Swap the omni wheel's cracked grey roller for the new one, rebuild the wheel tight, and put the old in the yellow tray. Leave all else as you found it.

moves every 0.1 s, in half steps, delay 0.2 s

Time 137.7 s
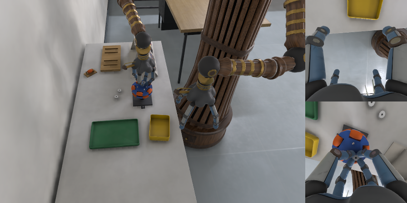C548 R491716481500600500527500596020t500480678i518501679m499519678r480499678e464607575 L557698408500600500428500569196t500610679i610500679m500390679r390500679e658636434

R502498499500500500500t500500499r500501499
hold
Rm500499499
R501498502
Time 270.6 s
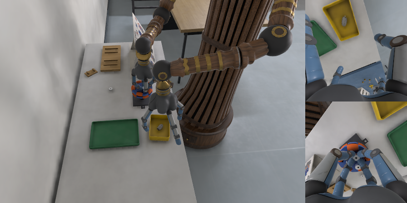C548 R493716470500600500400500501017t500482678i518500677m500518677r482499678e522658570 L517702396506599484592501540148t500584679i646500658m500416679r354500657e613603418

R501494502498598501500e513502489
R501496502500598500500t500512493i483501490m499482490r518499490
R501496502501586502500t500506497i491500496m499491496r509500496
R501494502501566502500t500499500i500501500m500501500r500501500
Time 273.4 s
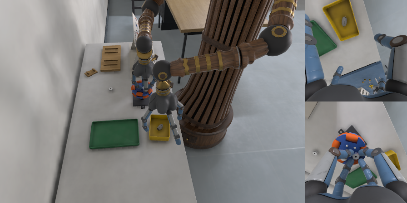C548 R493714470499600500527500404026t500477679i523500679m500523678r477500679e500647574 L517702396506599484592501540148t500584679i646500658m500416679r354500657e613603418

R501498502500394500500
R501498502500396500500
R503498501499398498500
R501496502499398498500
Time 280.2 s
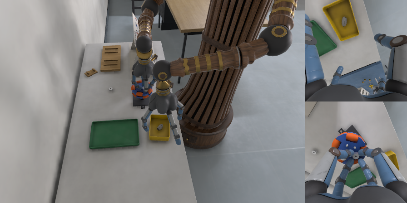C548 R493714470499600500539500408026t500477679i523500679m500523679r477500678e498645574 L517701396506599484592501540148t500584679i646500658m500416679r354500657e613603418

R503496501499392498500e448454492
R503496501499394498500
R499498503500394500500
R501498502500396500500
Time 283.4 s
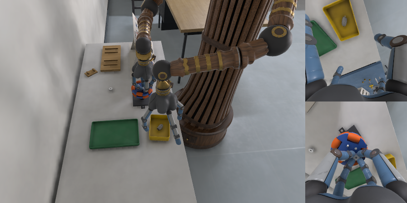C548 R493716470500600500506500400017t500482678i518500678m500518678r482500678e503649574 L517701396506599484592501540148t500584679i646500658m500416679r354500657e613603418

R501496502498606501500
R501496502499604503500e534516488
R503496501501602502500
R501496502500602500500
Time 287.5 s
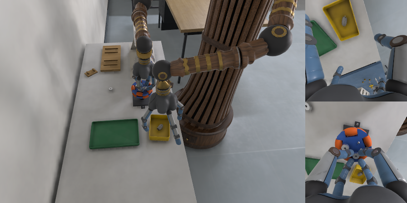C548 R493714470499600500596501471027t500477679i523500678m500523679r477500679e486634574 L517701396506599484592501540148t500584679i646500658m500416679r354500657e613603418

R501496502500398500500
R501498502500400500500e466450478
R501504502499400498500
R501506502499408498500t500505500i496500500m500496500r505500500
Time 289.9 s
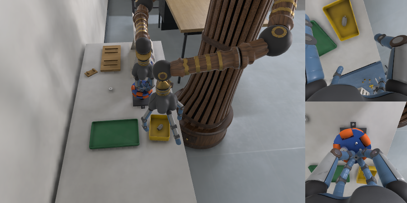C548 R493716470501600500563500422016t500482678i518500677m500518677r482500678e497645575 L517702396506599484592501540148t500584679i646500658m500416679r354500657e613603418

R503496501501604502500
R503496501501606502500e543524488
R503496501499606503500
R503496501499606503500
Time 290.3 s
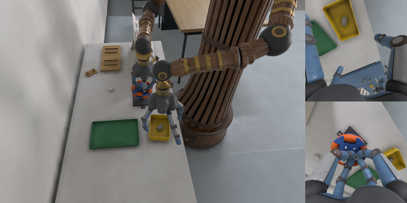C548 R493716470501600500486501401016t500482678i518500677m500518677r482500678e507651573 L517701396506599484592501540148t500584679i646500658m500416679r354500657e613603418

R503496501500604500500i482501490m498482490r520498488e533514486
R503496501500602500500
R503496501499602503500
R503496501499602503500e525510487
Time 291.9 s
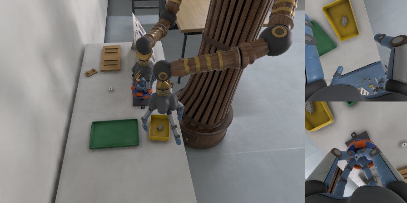C548 R493716470500600500464500593016t500482678i518496677m504518677r484503677e529660567 L517701396506599484592501540148t500584679i646500658m500416679r354500657e613603418

Rt500501500i495502498m500495498r506498497
Rt500495503i503498502m504504502r498503501
Rt500494503i504498502m504505502r497503501
Rt500492503i505498502m504506502r496503501
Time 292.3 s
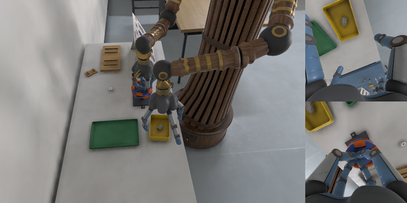C548 R493715470500600500465500594007t500487675i515499676m498514675r486500676e528660567 L517701396506599484592501539148t500584679i646500658m500416679r354500657e613603418

Rt500492503i506498502m504506502r495502501
Rt500490503i507499501m502505501r495501501
Rt500488504r495500501
Rt500487505i502500500r497500500
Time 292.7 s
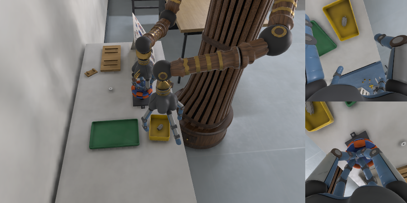C548 R493715470500600500465500594014t500486674i520497677m503520677r482503677e529660567 L517702396506599484592501539148t500584679i646500658m500416679r354500657e613603418

Rt500490504r499500500
Rt500498501i501502501m499501501r498499501
Rt500501500m498502501r497498501
Ri502503501m498502501r497498501
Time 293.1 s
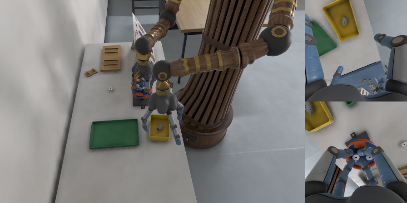C548 R493716469500600500465500594030t500473679i523496677m503523678r478503677e529660567 L517702395506599484592501540148t500584679i646500658m500416679r354500657e613603418

Rm498502501r497498501
hold
hold
R501488502
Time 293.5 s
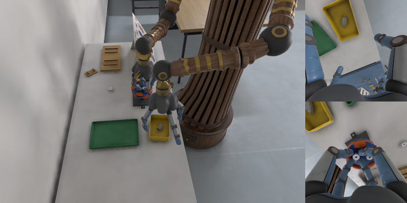C548 R493716470500600500465500594031t500474679i525500678m501525679r475501679e529660567 L517701396506599484592501540148t500584679i646500658m500416679r354500657e613603418

R500472504500498500500
R483470511498486501500
R456482520500470500500
R428492531500452500500e454486508
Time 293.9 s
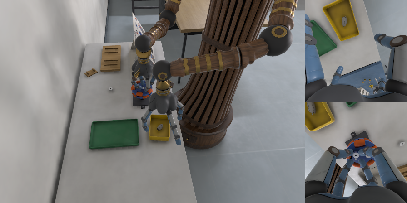C548 R491712470500600500460500592031t500474679i525500678m500525679r474500679e528660567 L517701396506599484592501540148t500584679i646500658m500416679r354500657e613603418

R406500539500436500500
R393504546500430500500
R390502549500426500500
R392502548500424500500
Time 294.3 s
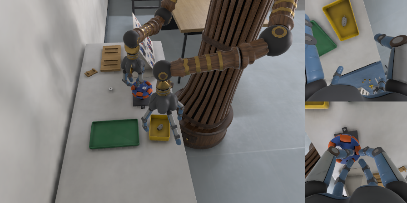C548 R472711478500600500424500565031t500474679i525500678m500525679r474500679e518657571 L517702396506599484592501539148t500584679i646500658m500416679r354500657e613603418

R391502547500424500500e428464518
R401506543500422500500e430460517
R414514538500420500500e439464514
R438526527500416500500e450470510
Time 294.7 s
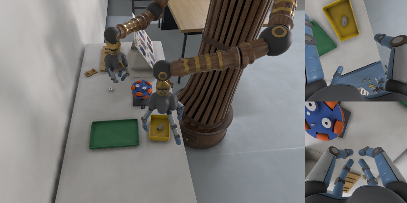C548 R448713488500600500401500511031t500474679i525500678m500525679r474500679e505650576 L517701396506599484592501540148t500584679i646500658m500416679r354500657e613603418

R462534518498410501500e462474508
R480542510498408501500e472478504
R493548505498406501500e477482500
R499550503498406501500e480484497
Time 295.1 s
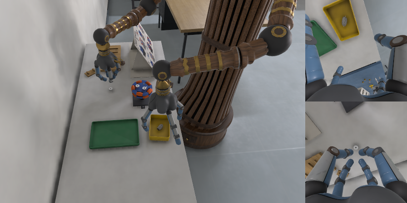C548 R437721493501600500416501445031t500474679i525500678m500525679r474500679e497645579 L517701396506599484592501540148t500584679i646500658m500416679r354500657e613603418

R501552504500408500500e483484494
R503544501501420502500e485486488
R503532501498438501500e490488489
R503518501498462501500e492490490
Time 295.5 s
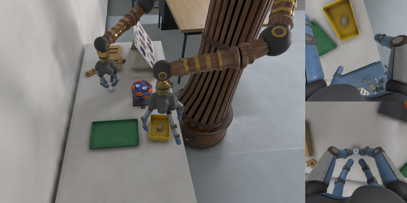C548 R437733493500600501470501405031t500474679i525500678m500525679r474500679e493643579 L517702396506599484592501539148t500584679i646500658m500416679r354500657e613603418

R503506501498486501500
hold
R503496501500500500500
hold
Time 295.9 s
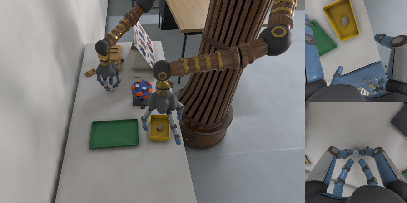C548 R437736493500600500487500401031t500474679i525500678m500525679r474500679e493642580 L517701396506599484592501540148t500584679i646500658m500416679r354500657e613603418

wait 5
R503498503
hold
hold
hold
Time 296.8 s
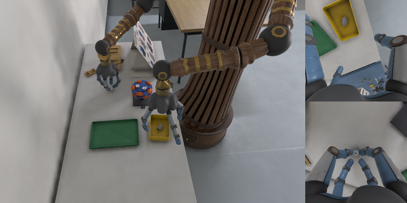C548 R437735493500600500487500401031t500474679i525500678m500525679r474500679e493642580 L517701396506599484592501540148t500584679i646500658m500416679r354500657e613603418

R503512503
R502526506
R501530504
R503526501
R503514501
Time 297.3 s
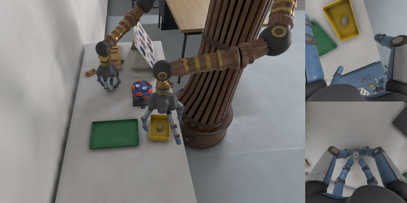C548 R437740493500600500487500401031t500474679i525500678m500525679r474500679e493643578 L517701396506599484592501540148t500584679i646500658m500416679r354500657e613603418

hold
R503498503
Rt500503500i498500500m500497500r503500500
Rt500505500i496500500m500495500r505500500
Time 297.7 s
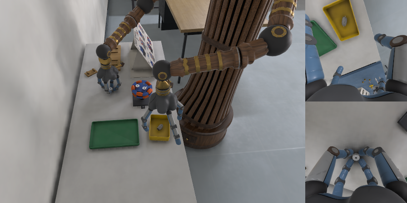C548 R437743493500600500487500401031t500474679i525500678m500525679r474500679e494643577 L517701396506599484592501540148t500584679i646500658m500416679r354500657e613603418

Rt500505500m500494500r506500500
Rt500505500i495500500m500494500r506500500
Rt500504500i495500500
Rt500503498i496500498m500495497r505500497
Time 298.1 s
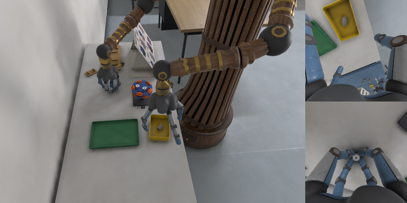C548 R437742493500600500487500401022t500479679i522500679m500521679r479500679e494643577 L517701396506599484592501540148t500584679i646500658m500416679r354500657e613603418

Rt500508495i489500493m500487492r513500492
Rt500513492i482500489m500480487r519500488
Rt500514492i481500489m500479488r520500488
Rm500480488
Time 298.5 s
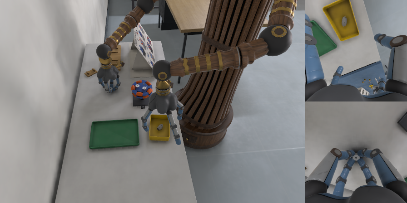C548 R437743494500600500487500401018t500481678i519500678m500518678r482500678e494643577 L517701396506599484592501540148t500584679i646500658m500416679r354500657e613603418

hold
hold
R503482501
R503466501500494500500
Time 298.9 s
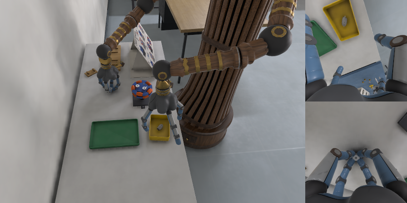C548 R437743494500600500487500401017t500481678i518500677m500518678r482499678e494643577 L517701396506599484592501540148t500584679i646500658m500416679r354500657e613603418

R501450502500472500500
R503436501500450500500
R503418501500430500500e465472520
R506408500500414500500e456464520
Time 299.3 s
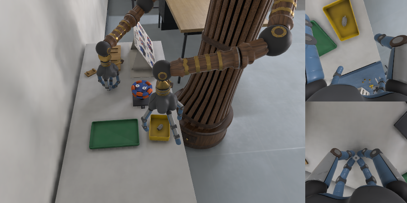C548 R437734493500600500502500400017t500481678i518500677m500518678r482499678e492642582 L517701396506599484592501540148t500584679i646500658m500416679r354500657e613603418

R516414498502408499500e459464517
R532428495502406499500e464466511
R550448490501406497500i483499490m501481489r519502489e471472509
R567466486501406497500e478478504
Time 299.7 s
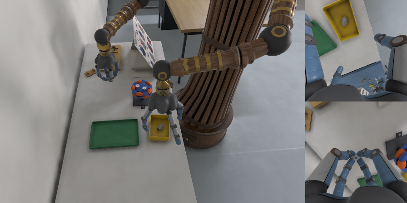C548 R439718493499600500556500417017t500481678i518500677m500518678r482499678e486637587 L517701396506599484592501540148t500584679i646500658m500416679r354500657e613603418

R585482481501406497500e484484497
R593492480502406499500e486484492
R597498479502406499500
R599498478501406497500
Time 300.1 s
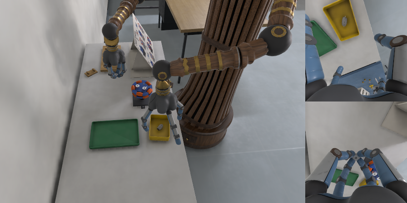C548 R455710489499600500599501484017t500481678i518500677m500518678r482500678e481633591 L517701396506599484592501540148t500584679i646500658m500416679r354500657e613603418

R599500478501406497500
R597500479499408498500
R591498481499414498500
R581500483501424497500
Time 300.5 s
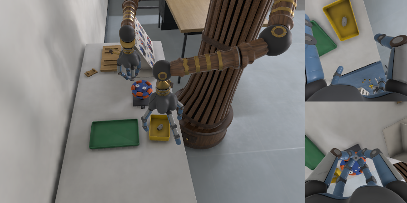C548 R477710484499600500584501555017t500481678i518500677m500518678r482500678e478629588 L517701396506599484592501540148t500584679i646500658m500416679r354500657e613603418

R555510488501448497500
R526520495499474498500
R509514501
hold
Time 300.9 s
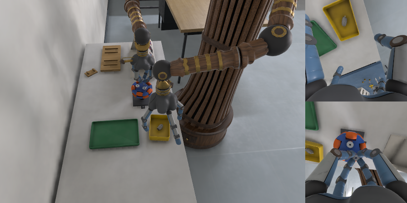C548 R491712481499600500548500588017t500481678i518500677m500518678r482500678e476626583 L517701396506599484592501540148t500584679i646500658m500416679r354500657e613603418

R501498502
hold
hold
hold
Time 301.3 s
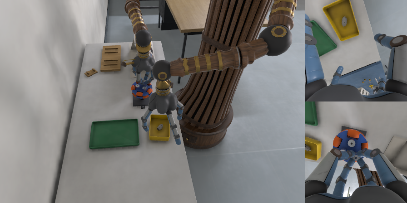C548 R492713481500600500547500589017t500481678i518500677m500518678r482500678e477626583 L517701396506599484592501540148t500584679i646500658m500416679r354500657e613603418

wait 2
R501506502500498500500
R500512500
R502512499
R503512501
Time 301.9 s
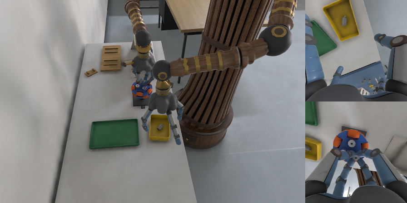C548 R492714481500600500546500589017t500481678i518500677m500518678r482500678e477627583 L517701396506599484592501540148t500584679i646500658m500416679r354500657e613603418

Rt500514492i483498490m501481489
hold
hold
R502500499498544501500
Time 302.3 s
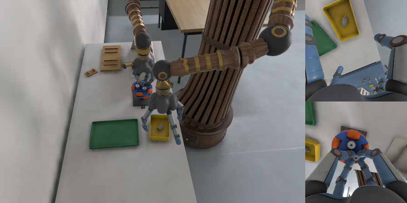C548 R492716481500600500546500589017t500482678i518500677m500518678r482500678e477627583 L517701396506599484592501539148t500584679i646500658m500416679r354500657e613603418

R502500499498588501500
R503500501500604500500
R503500501500608500500
R503500501500610500500
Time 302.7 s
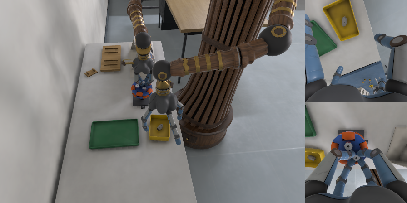C548 R492716481500600500579500562017t500482678i519499677m501518678r483501678e484635585 L517701396506599484592501539148t500584679i646500658m500416679r354500657e613603418

R503500501500610500500i482499489m499480488r517500490
R503500501500610500500e552542491
R503500501501608502500
R503498501501608502500
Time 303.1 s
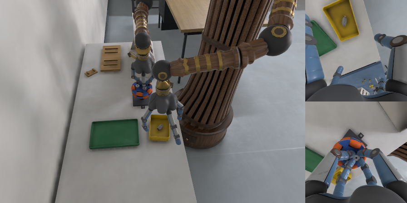C548 R492716481501600500598499482017t500482678i519499677m501518678r483501678e496646586 L517701396506599484592501540148t500584679i646500658m500416679r354500657e613603418

R504498500500610500500
R504498500500610500500
R504498500501608502500
R504498500501608502500e542520482
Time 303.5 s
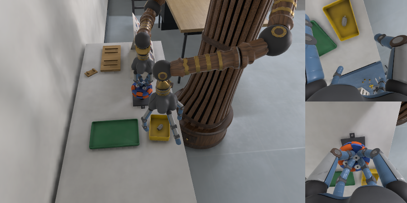C548 R492716481501600500553499415017t500482678i519499677m501518678r483500678e510655584 L517701396506599484592501540148t500584679i646500658m500416679r354500657e613603418

R504498500500608500500i482500490r517500490
R504498500500606500500
R504498500500604500500
R504498500499604503500e527508486
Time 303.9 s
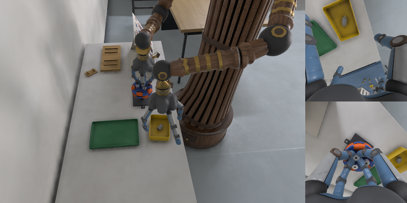C548 R492716481501600500473500404017t500482678i519499677m501518678r482500678e521660580 L517701396506599484592501540148t500584679i646500658m500416679r354500657e613603418

R504498500499604503500
R504498500500602500500
R503496501500600500500
R503498501498600501500
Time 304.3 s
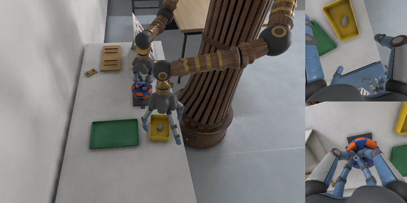C548 R492716481500600500412500453017t500482678i518500677m500518678r482500678e527662578 L517701396506599484592501540148t500584679i646500658m500416679r354500657e613603418

R504498500498598501500
R504496499500598500500e504500488
R502498499500598500500
R503498501500598500500
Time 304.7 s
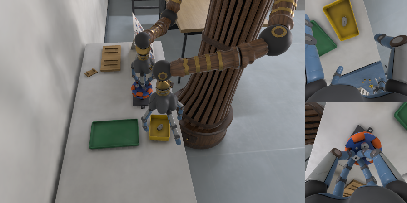C548 R492716481500600500404500527017t500482678i518500677m500518678r482500678e532663576 L517701396506599484592501540148t500584679i646500658m500416679r354500657e613603418

R503496501498600501500
R502496499501596502500t500511493i486499492m500484491r515500492
R503498501501580502500t500504498i494500497m500494497r506500497
R503498501498560501500t500499500i501500500m500501500r499500500
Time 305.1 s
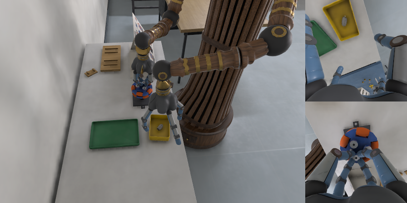C548 R492716481500600500449500586017t500482678i518500677m500518678r482500678e535664574 L517702396506599484592501540148t500584679i646500658m500416679r354500657e613603418

R503496501498534501500t500499500i501500500
R503498501500512500500t500498500i501500500m500501500r498500500
hold
Ri500500499m499500499
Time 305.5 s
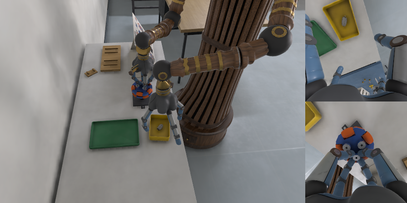C548 R492716481500600500485500599021t500480678i521500678m501521679r481501678e537664574 L517701396506599484592501540148t500584679i646500658m500416679r354500657e613603418

R501498502
hold
Rm499499499
R499498503
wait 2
Ri498500500
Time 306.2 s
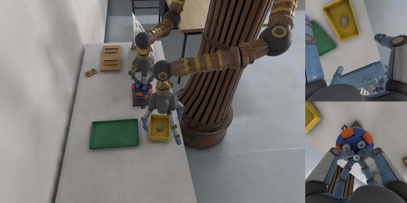C548 R492716481500600500485500599022t500479678i521500677m500521678r479501678e537664574 L517701396506599484592501540148t500584679i646500658m500416679r354500657e613603418

hold
R501496502500480500500i499500500e485494499
R501490502500442500500m500499500
R501488502500412500500
R503492501500402500500
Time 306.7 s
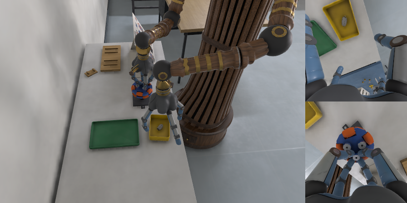C548 R492715481500600500465500594022t500479678i520500677m500521678r479501678e535664574 L517701396506599484592501540148t500584679i646500658m500416679r354500657e613603418

R501496502500402500500
R501498502500404500500e474494505
R501498502500404500500m500501500r499500500
R499498503499402498500t500499500i501500500m500502500
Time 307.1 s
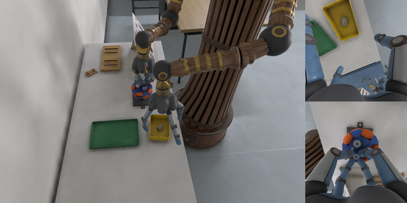C548 R492714480499600500410499544022t500479678i520500677m500521678r479501678e532663576 L517702396506599484592501539148t500584679i646500658m500416679r354500657e613603418

R501500502499402498500t500498501i502500501m500502501r498499500
R501500502500402500500e470490505
R501498502500402500500
R501498504500402500500t500499500i501500501
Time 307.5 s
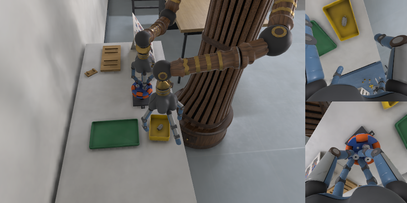C548 R492714480500600500405499469025t500478679i522500678m500523679r478500678e528662578 L517701396506599484592501540148t500584679i646500658m500416679r354500657e613603418

R501498504500400500500e462486506
R501498502500398500500
R499498503500398500500
R501498502502398499500e449478506
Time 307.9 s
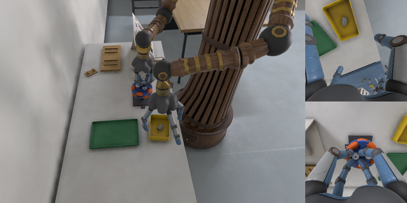C548 R492714480499600499454499411026t500477679i523500679m500523679r477500678e522660580 L517701396506599484592501540148t500584679i646500658m500416679r354500657e613603418

R503498501502396499500
R501498502500394500500m500501500
R501498502499394498500e439468508
R501498504501392497500
